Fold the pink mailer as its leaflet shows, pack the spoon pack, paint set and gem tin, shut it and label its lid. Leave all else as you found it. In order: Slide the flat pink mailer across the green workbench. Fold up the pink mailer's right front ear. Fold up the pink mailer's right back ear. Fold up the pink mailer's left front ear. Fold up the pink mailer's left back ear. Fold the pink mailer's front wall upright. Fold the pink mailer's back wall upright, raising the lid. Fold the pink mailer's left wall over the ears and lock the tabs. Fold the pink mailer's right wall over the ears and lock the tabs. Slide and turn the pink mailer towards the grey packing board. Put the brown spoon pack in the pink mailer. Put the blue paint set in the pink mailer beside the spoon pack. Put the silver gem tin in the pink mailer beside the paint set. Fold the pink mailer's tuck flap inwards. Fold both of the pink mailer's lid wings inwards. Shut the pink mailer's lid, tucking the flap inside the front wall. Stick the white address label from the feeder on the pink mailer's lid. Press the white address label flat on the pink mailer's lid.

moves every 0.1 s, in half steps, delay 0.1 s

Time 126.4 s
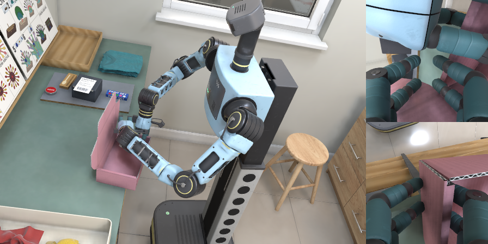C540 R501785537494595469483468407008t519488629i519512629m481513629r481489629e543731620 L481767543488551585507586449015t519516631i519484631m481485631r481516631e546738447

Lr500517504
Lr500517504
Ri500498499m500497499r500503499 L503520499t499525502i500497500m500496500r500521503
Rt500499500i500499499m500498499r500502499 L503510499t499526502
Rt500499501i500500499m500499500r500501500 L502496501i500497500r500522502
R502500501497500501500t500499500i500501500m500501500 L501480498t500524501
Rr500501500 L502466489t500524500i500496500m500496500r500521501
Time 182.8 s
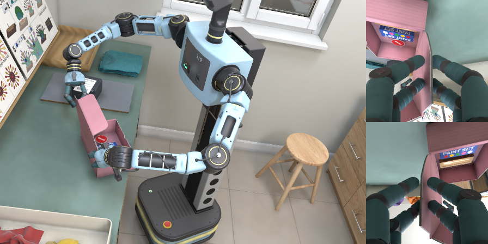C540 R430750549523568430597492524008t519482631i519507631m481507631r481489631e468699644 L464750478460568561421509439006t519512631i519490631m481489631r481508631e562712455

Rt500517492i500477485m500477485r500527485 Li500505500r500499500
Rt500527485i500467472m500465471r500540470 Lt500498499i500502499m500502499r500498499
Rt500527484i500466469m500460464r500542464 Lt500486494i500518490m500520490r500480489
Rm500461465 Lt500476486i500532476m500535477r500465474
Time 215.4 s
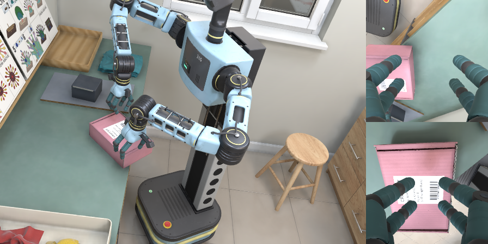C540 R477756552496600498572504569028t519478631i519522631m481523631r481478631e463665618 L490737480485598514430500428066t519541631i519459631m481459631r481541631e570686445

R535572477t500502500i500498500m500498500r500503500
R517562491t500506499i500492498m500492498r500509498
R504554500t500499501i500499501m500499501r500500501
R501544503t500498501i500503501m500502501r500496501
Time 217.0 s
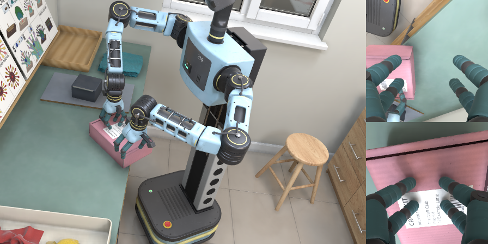C540 R465770548499600498581502558028t518479631i519523632m481529632r481480631e461675614 L490737480485598514430500428066t519541631i519459631m481459631r481541631e569687445

R447514503500510504500m500489499
R456514504500508504500m500487499
Rm500485498
R484510504t500499500m500483498
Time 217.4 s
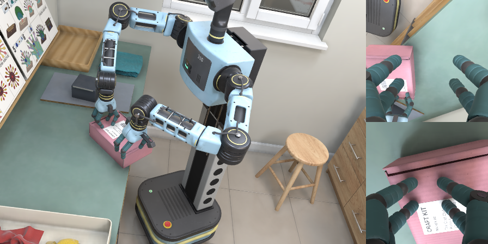C540 R459770547500600498584501554024t518481631i519521631m481528632r481480631e461676614 L490737480485598514430500428066t519541631i519459631m481459631r481541631e569687445

R491490504500502507500t500498500m500483497
R492468502m500483497e502470504
R497464501m500493499e502470504
R502468504t500495500i500506500m500510501r500494500
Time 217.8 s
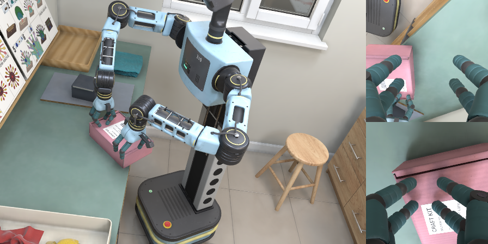C540 R457766547497600498585503553025t518479631i519520631m481512630r481480631e461673615 L489737480485598514430500428066t519541631i519459631m481459631r481541631e570686445

R503458507t500483500i500518500m500525501r500482500
R495438516500502500500t500481500i500520500m500527501r500480500
R479426543499512497500r500485500
R462426575499522497500
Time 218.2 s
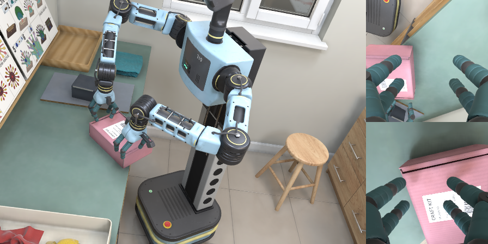C540 R455755552497600498587504550063t518460631i519539631m481539631r481461631e462668620 L490737480485598514430500428066t519541631i519459631m481459631r481541631e570686445

R452428599502530497500e517470599
R447430611502534497500i500501500e525472599
R449434609503534495500
R451440601502530497500
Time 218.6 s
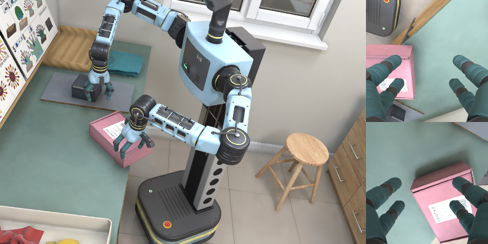C540 R446743571499600498595502531066t518459631i519541631m481541631r481459631e466663639 L490737481485598514430500428066t519541631i519459631m481459631r481541631e570686445

R458452585502524497500e523514570
R469464563504518498500e516516547
R482480538504512498500
hold
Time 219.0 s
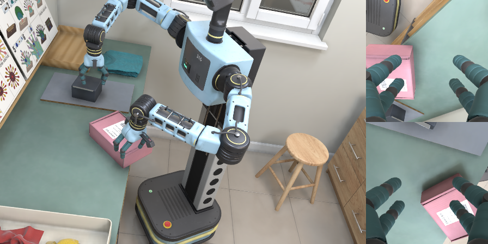C540 R440737581500600499598500521066t518459631i519541631m481541631r481459631e470665650 L490737481485598514430500428066t519541631i519459631m481459631r481541631e570686445

hold
hold
hold
R525506485494486510500t500494500i500506500m500506500r500494500
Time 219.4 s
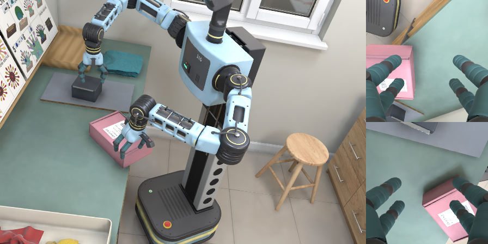C540 R440737581500600500598500521066t518459631i519541631m481541631r481459631e470665650 L490737480485598514430500428066t519541631i519459631m481459631r481541631e570686445

R551516465489472522500t500482500i500518500m500518500r500482500
R581526443482454534500t500478500i500522500m500522500r500478500
R601534430478444540500
R613540421476436544500e488506477
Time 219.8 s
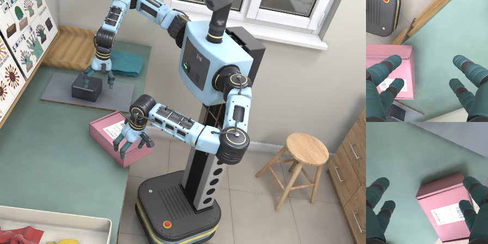C540 R454742570480597487585523546109t518437631i519562631m481562631r481438631e470666651 L490737480485598514430500428066t519541631i519459631m481459631r481541631e570686445

R619542418474436543500
R623544420480452530500
R625546424488474516500
R622548429
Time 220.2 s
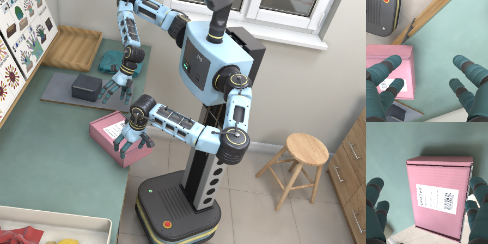C540 R472749557469591472566542563112t518436631i519564631m481564631r481436631e465668638 L490737481485598514430500428066t519541631i519459631m481459631r481541631e570686445

R615550433497496501500
R587556448
R559564463
R531574479
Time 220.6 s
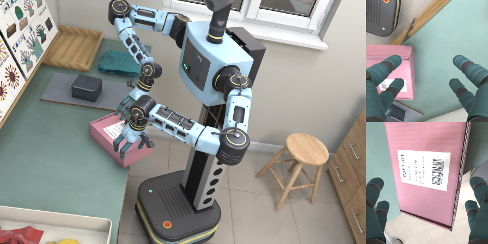C540 R489761546469591471565542563112t518436631i519564631m481564631r481436631e461676616 L490737480485598514430500428066t519541631i519459631m481459631r481541631e570686445

R514576485
R498562485
R484542481
R477520479498502499500
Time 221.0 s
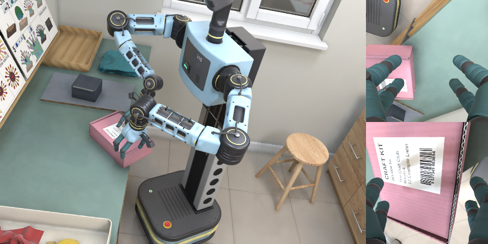C540 R489770543469591471565542563112t518436631i519564631m481564631r481436631e462684610 L490737480485598514430500428066t519541631i519459631m481459631r481541631e570686445

R477508479500504500500
R471500475500506500500
R463498468500510500500
R456498464497512501500
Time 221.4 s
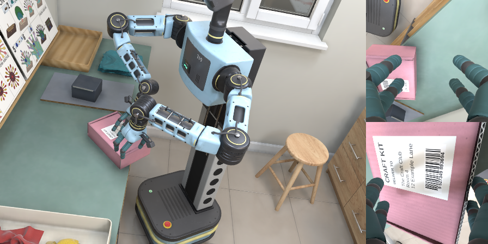C540 R482771538468591472568542560112t518436631i519564631m481564631r481436631e462684608 L490737480485598514430500428066t519541631i519459631m481459631r481541631e570686445

R455498462497512501500
R455498462499510502500
R454498463500510500500i500499500
R454498463500510500500e504494477
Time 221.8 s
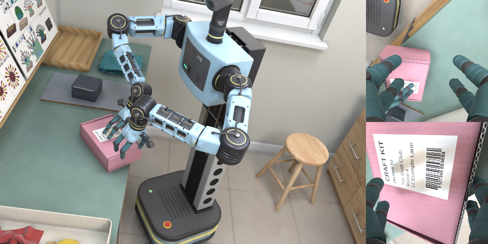C540 R475772531467591474571542556112t518436631i519565631m481564631r481436631e462685605 L490737480485598514430500428066t519541631i519459631m481459631r481541631e570686445

R455498462499510502500
R455498462499512502500i500498501
R457498463499512502500
R465498469
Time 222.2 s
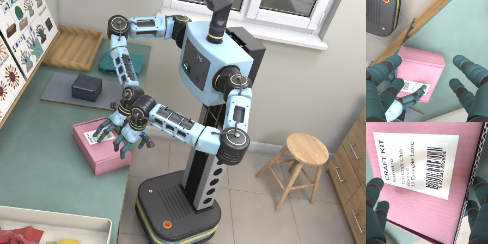C540 R467772524465591477575542551112t518436631i519565631m481564631r481436631e464685600 L490737480485598514430500428066t519541631i519459631m481459631r481541631e570686445

R475498480497506501500
R498494496i500498501
R516486512
R518454520i500499500
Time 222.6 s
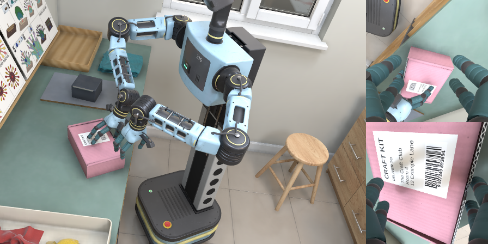C540 R465771522464591477576542548111t518436631i519563632m481564631r481436631e464685599 L490737480485598514430500428066t519541631i519459631m481459631r481541631e570686445

R506422525501502498500
R485400545505504491500i500501499
R464398567511508481500
R444408593516512473500
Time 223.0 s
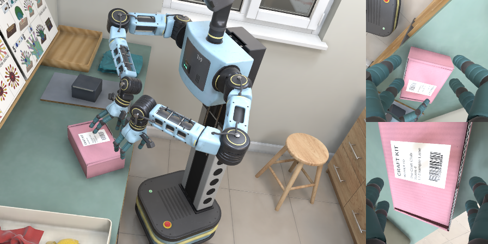C540 R462753531469593481580536547112t518436631i519564631m481564631r481436631e462676609 L490737480485598514430500428066t519541631i519459631m481459631r481541631e570686445

R430420609520516463500
R426428616522518460500e504470598
R428434613519518460500e508478580
R441446595518514466500
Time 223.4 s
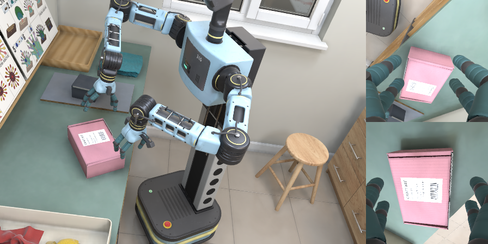C540 R451742549488599493590514542112t518436631i519564631m481564631r481436631e462670627 L490737480485598514430500428066t519541631i519459631m481459631r481541631e570686445

R455458571513510475500
R474474543509506485500
hold
hold
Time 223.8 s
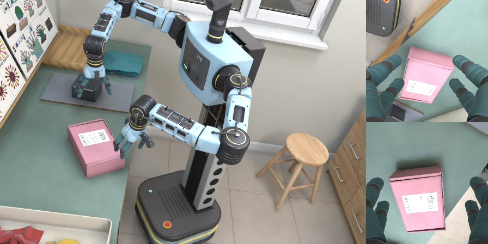C540 R445737558500600499592500538112t518436631i519564631m481564631r481436631e463669632 L490737480485598514430500428066t519541631i519459631m481459631r481541631e570686445

hold
hold
hold
hold
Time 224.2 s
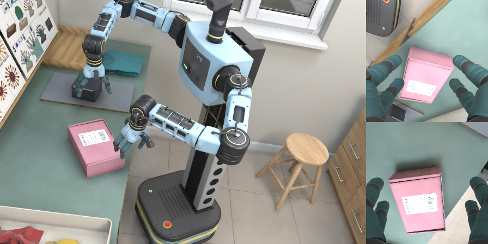C540 R445737558500600500592500538112t518436631i519564631m481564631r481436631e463669632 L490737480485598514430500428066t519541631i519459631m481459631r481541631e570686445

hold
hold
hold
hold
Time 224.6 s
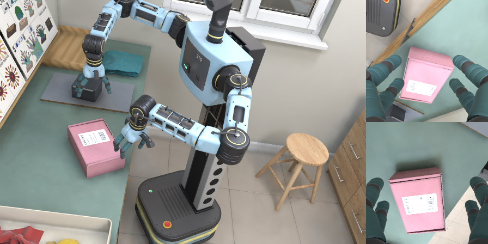C540 R445737558500600500592500538112t518436631i519564631m481564631r481436631e463669632 L490737480485598514430500428066t519541631i519459631m481459631r481541631e570686445

hold
hold
hold
hold
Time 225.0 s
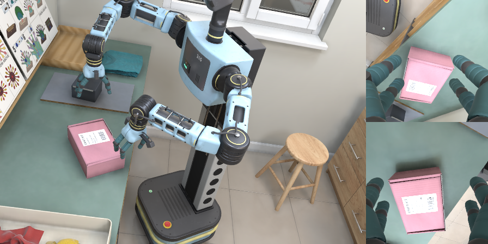C540 R445737558500600500592500538112t518436631i519564631m481564631r481436631e463669632 L490737480485598514430500428066t519541631i519459631m481459631r481541631e570686445

done
